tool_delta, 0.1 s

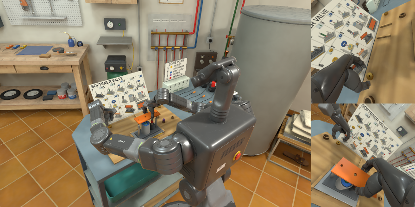R -20 754 959, -1 100 1, -60 -1 80, 50, tips 15 11 125, 24 76 125, 6 76 125, -10 42 56, -21 41 51. L -285 844 992, 0 100 0, -18 0 -98, 42, tips 15 -18 125, 24 -76 125, 6 -75 125, -10 -40 66, -21 -39 60. Base. Camera 908, 2 57 82, 100 -3 0

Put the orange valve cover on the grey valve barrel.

R506489506501500500485t502531494i499486497m499484496r500502499l500501499 L500500500500500500499t500500500i500500500m500500501r500500500l500500500 B500500500
